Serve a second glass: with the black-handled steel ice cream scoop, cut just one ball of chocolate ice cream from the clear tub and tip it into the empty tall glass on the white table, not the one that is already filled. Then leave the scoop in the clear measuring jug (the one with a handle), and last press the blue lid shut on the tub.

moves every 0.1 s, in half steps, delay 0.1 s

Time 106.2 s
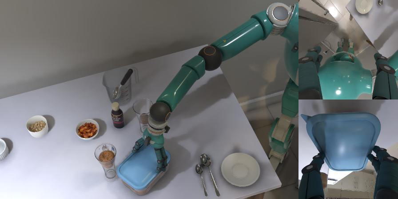C553 R475899480477594476576502435114t500432648i512568648m488558649e536839552 L621806521500600502412500547126t500575645i512426647m488426647e685771490

R502490502t500518504i500486503m500493501
R504466504t500504501i500498500m500506499
R512438512t500489495i500510495m500520494
R526422521t500482492i500514494m500524492
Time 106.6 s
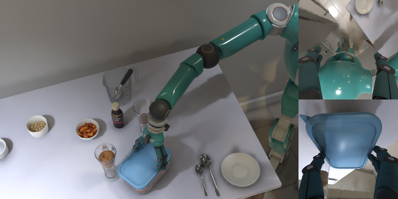C553 R475895480478594475576501435112t500435649i512567648m488560649e534837554 L620806520501600502412500547126t500575645i512426647m488426647e685771490

R541430539t500482492m500519493
R553434547
R557434551
R557434551t500500499
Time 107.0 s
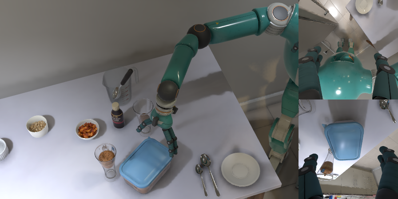C553 R485878489478594475576500435126t500415640i512582642m488582642e527828571 L620806520500600502412500547126t500575645i512426647m488426647e685771490

R549444543t500501500
R539456533
R522476517
R508492506
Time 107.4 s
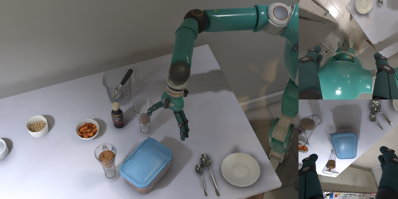C553 R494867498478594474576500435126t500416640i512582642m488583641e524822584 L620806520500600502412500547126t500575645i512426647m488426647e685771490

hold
hold
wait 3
R498502496
hold
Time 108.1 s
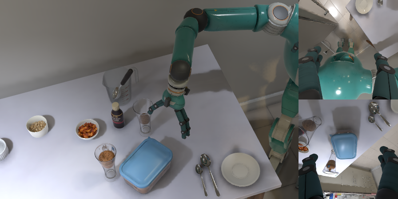C553 R495866498479594475576500435126t500416640i512582642m488583641e524821585 L620806520500600502412500547126t500575645i512426647m488426647e685771490

R500500498
hold
hold
hold
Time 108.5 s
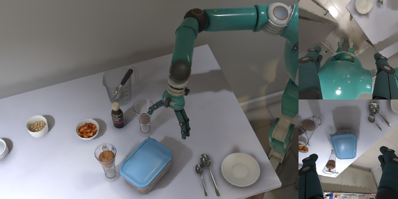C553 R495866498479594475576500435126t500416640i512582642m488583641e524821585 L620806520500600502412500547126t500575645i512426647m488426647e685771490

hold
hold
hold
hold
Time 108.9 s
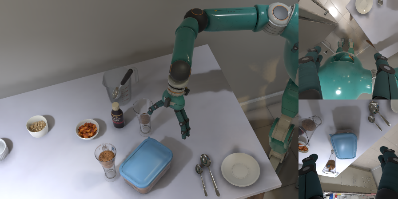C553 R494866498479594475576500435126t500416640i512582642m488583641e524821585 L620806520500600502412500547126t500575645i512426647m488426647e685771490

done
